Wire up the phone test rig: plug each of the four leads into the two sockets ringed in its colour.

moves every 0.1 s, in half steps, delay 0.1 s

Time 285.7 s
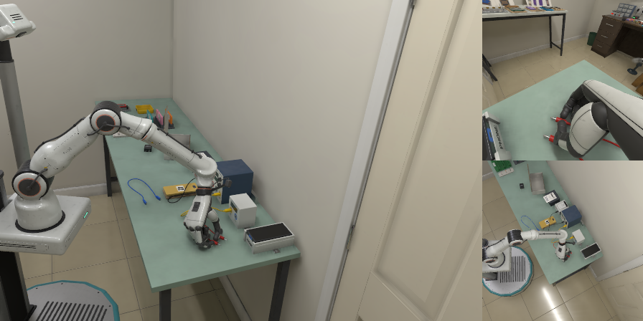C527 R495742547546588492444522420000t525552655i526578657m509562605r486557593l470556584e393628565

R499502498m500500495r500500496l501501496
Rt504524487i504478486m500500495r499500496l501501496
Rr499500496
R498504501m500500496r500501496l500501497
Rm500500496r500501496l500501497
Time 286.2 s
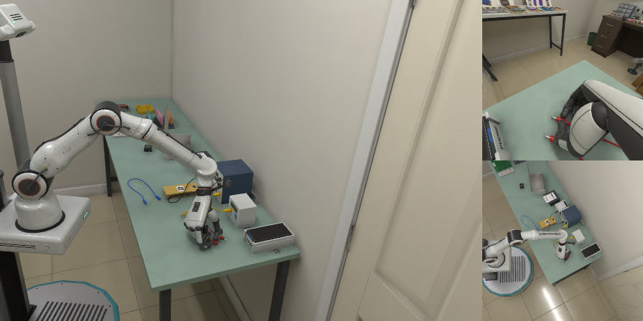C527 R495742547546588492444522420000t525553655i526578656m509561597r486557586l470557578e393628565

hold
Rt504524486m500500496r500501497l500501497
R496502501
Rm500501497r499502498l500501498
hold
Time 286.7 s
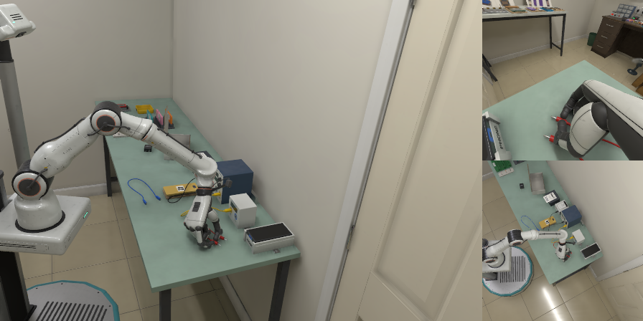C527 R495742547546588492444522420000t525553655i526578656m509562591r486558581l469558574e393628565

R497504499m500502498r499502498l500501499
hold
hold
Rr500501499l502497503
hold
hold
Rl502497503
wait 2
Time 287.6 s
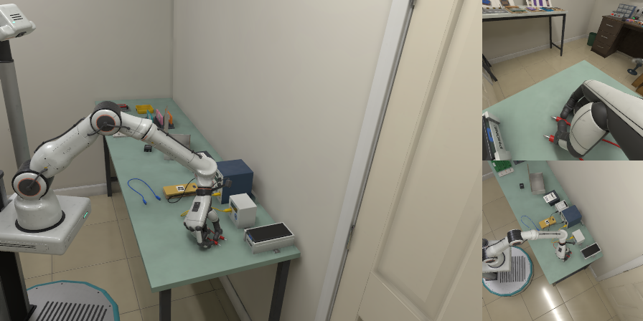C527 R495742547546588492444522420000t525553655i526578656m509564589r486561580l470555576e393628565

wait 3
R497490499
R497474502
R496452512500494500500
R492436524497488502500
R485428539495482503500
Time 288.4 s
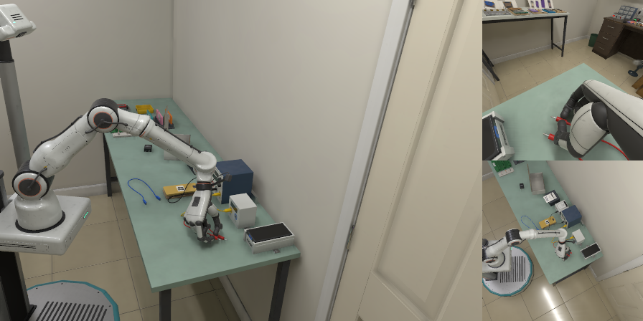C527 R494735549546588493447522418000t525553655i526578657m509564589r486561580l470554576e391626565

R482426556492474503500
R476432572491470504500
R473444581489468505500
R471460589489468505500
R468476596488468503500
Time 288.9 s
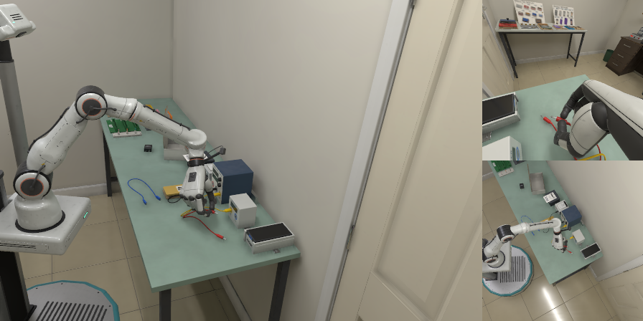C527 R489718568544590498469512406000t525553655i526578657m509564589r486561580l470554576e379617570

R468490599488468501500
R466498600489468502500
R467498597489470502500
R465498598490470500500
R466502600490468500500
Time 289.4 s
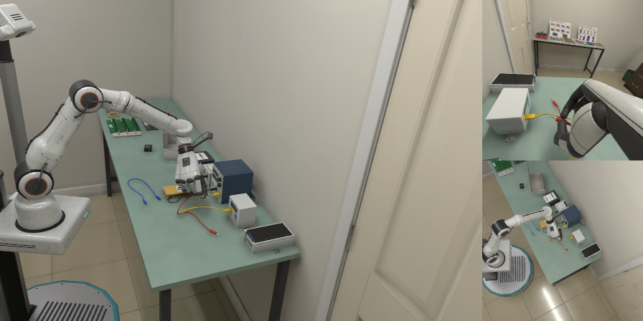C527 R480716596542591500498500400000t525553655i526578657m509564589r486561580l470554576e372614579

R466508600490468500500
R467520594492468498500
R467530590491468497500
R472536579492472496500
R475538567493474497500
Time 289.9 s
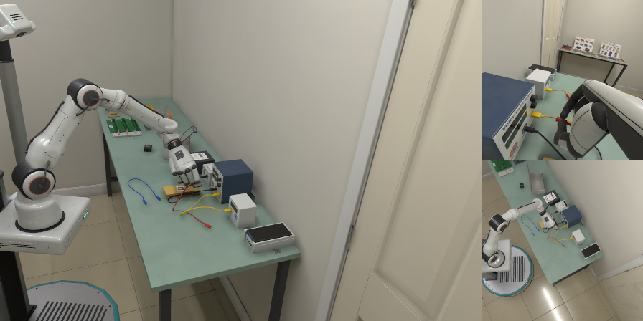C527 R472721623543590502527489404000t525553655i526578657m509564589r486561580l470554576e367616589

R479534555494478499500
R483526543497484499500
R490516528499488498500
R493508514
R496502505
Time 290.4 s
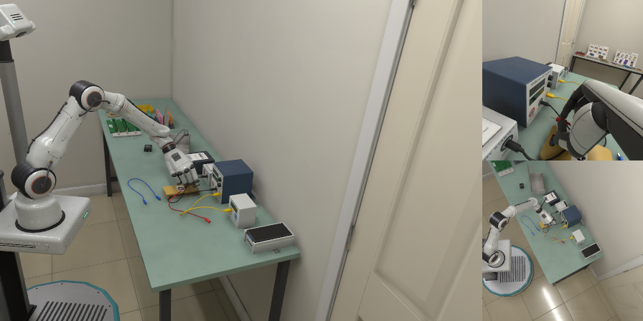C527 R468729635544590505542484411000t525553655i526578657m509564589r486561580l470554576e366620596

hold
R499498498500498500500
hold
hold
hold
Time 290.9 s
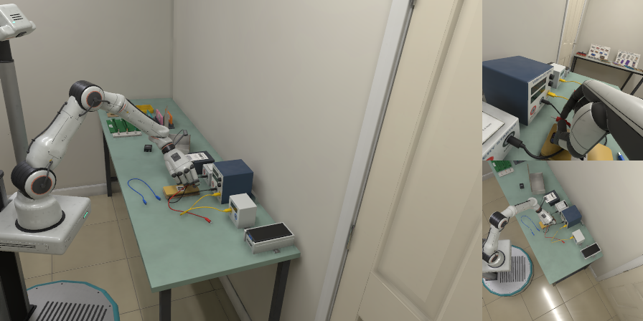C527 R468729636544590505543484411000t525553655i526578657m509564589r486561580l470554576e366620596

hold
hold
R499498498
R507502500499500498500
R519506504493500497500
R533512509489500495500
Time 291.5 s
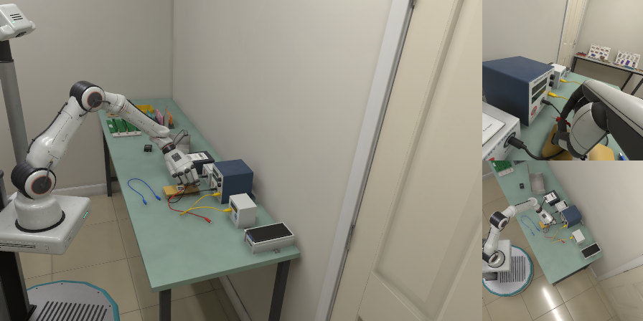C527 R469730636545589504543483411000t525553655i526578657m509564589r486561580l470554576e366620596

R543514514487500495500
R543512514491500497500
R537504511496500498500
R524498508
R516496506501500497500
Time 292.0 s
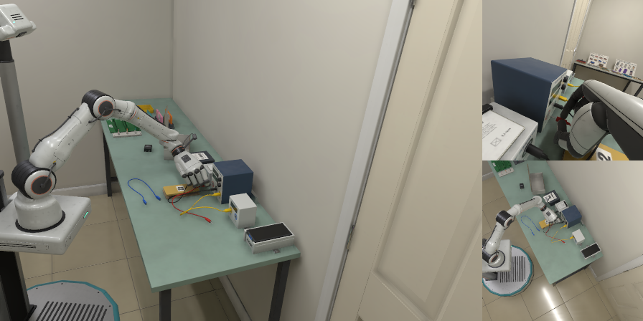C527 R480732640547588497542475413000t525553655i526578657m509564589r486561580l470554576e373630603

R509498503
R507498503
hold
R502498499
hold
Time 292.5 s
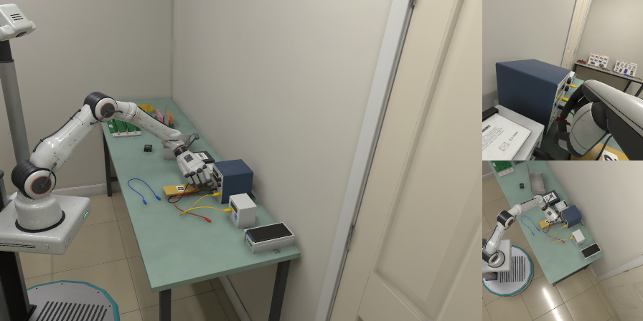C527 R482733641547588497542474413000t525553655i526578657m509564589r486561580l470554576e375632604

hold
hold
hold
R512496507500510500500
R521496513500518500500
R519498511498514501500
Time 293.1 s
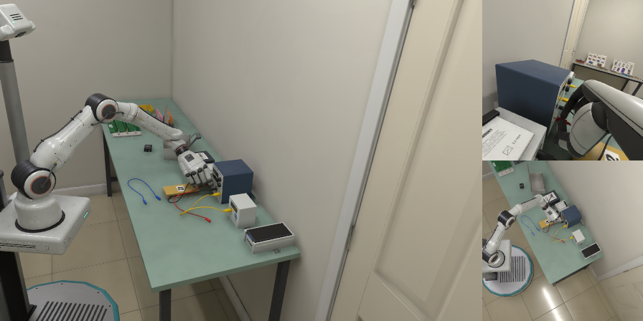C527 R484732642547588495538474411000t524553655i526578657m509564589r486561580l470554576e376634605

R513498505500506500500
hold
hold
R503498501t504518490i504483490l500500501
R499496498t501506497i501494497
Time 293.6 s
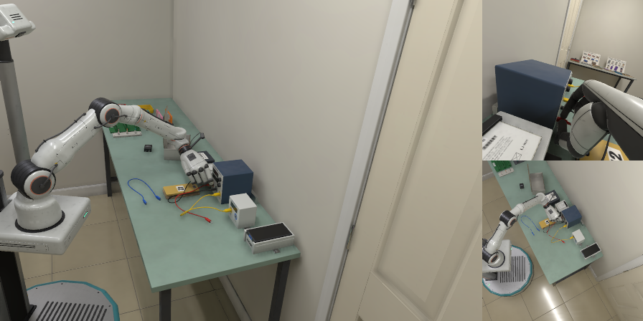C527 R485732642547588492533474409000t524553655i526578657m509564589r486561580l470554576e378639607

Rt500499500i500501500l501500500
Rt500499500l501500500
Rt500498500i500502500
Rt500497500i500503500
Rt500495500i499505500
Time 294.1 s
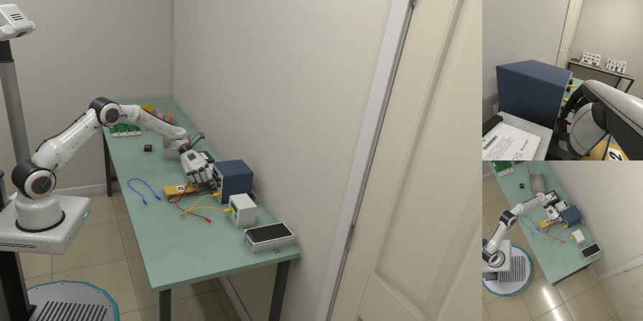C527 R485732642547588492533474409000t524551655i526580657m509564589r486561579l470554577e378638607

Rt500497500i499505500m500499503r500499502l501500501
Rt500499500m500499508l500501504
Ri500501500m500497510r501497509l500501504
Rt501501500m500498510r500498506l500500503
Rm500500503r500496506l501500503
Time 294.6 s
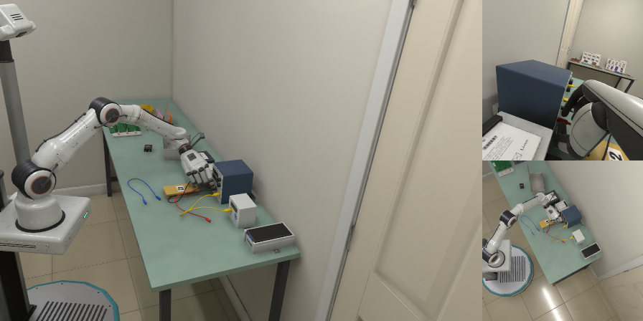C527 R485732642547588492533474409004t524548655i525585657m509561598r486558585l469555580e378639607

R492492496t500496500i499504500m499500503r500498504
R483482492t500495500m499500503r500499504l501501502
R471470489506500501500t500496500m500500503r500500503l501501502
R459460482516500506500m500501503r500501502
R456454474526504509500m500501503r500501502
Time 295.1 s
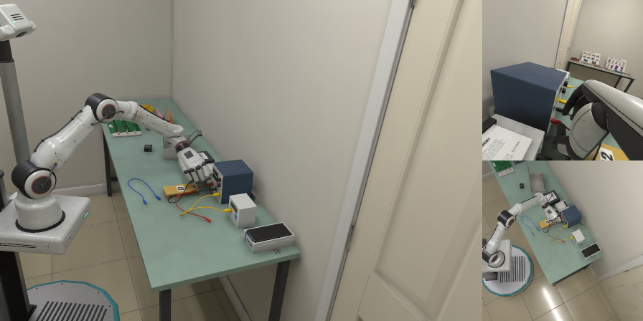C527 R480728641546589495534478409010t524544655i525589657m509561603r486556591l470555584e375634605

R456452467529510511500
R461458461527518511500r499501502
R467464455519528507500
R476472451509536503500
R482478452504538502500
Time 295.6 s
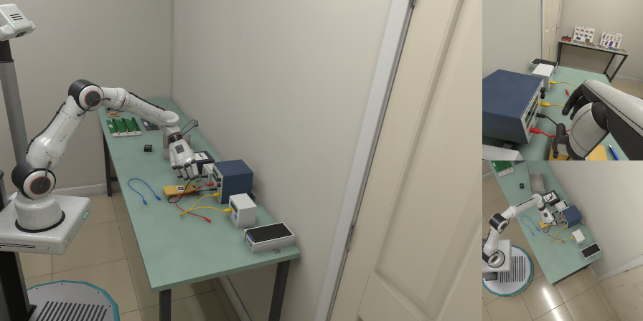C527 R470718631541591509519501402010t524544655i525590657m509561605r486557594l470555584e367618592

R485480452502538503500
R488484453501538502500
R490488453503540501500
R493492457502538499500
R496494459500538500500
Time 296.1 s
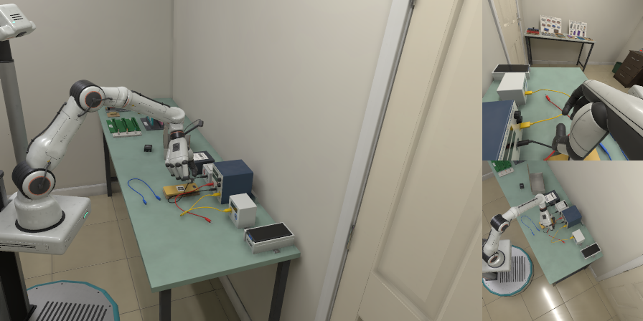C527 R466713618542591497483505402010t524544655i525590657m509561605r486557594l470555584e369618589

R500496461500538500500
R505500461502538499500
R508504461502538499500
R509510460502538499500
R511514459502538499500
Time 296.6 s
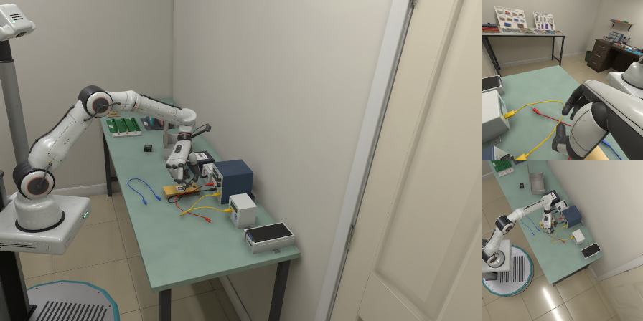C527 R467713607540590484450507414010t524544655i525590657m509561605r486557594l470555584e376622589

R517528457502532499500
R523548458502522499500
R524556464502514499500
R520552472
R515538483
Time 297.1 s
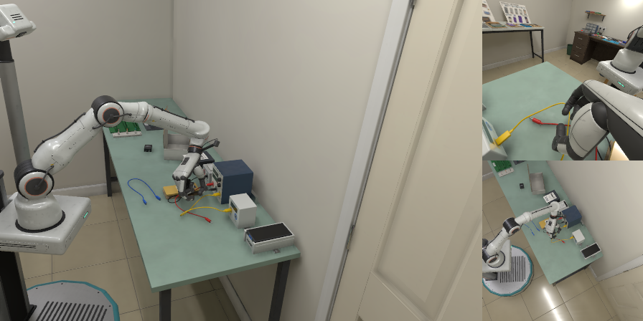C527 R473725597536590477431508428010t524544655i525590657m509561605r486557594l470555584e386631588

R508522490
R503510493
hold
R499498498
hold
hold
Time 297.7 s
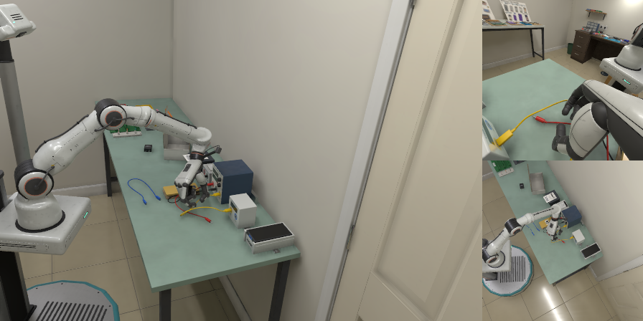C527 R475730595536590477432509428010t524544655i525590657m509561605r486557594l470555584e389633588

hold
R499508496
R504520492
R513538484498502501500
R522546475
R530536465498502501500
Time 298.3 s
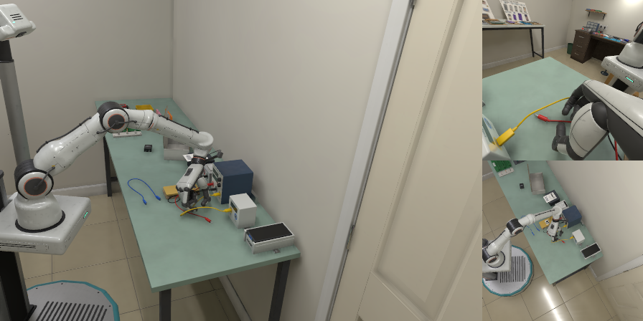C527 R477736593535591476431507428010t524544655i525590657m509561605r486557594l470555584e391636588

R535516462
R533510466
R526512470
R515510483
R508508490
